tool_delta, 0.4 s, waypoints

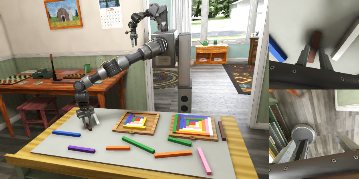R -23 273 2069, 0 100 0, 26 0 96, 110. L -382 668 1164, 0 100 0, 82 -1 57, 28. Base. Camera 711, -3 35 94, 100 8 0

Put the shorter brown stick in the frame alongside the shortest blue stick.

R500500500 L500499504501500500500 B500500500
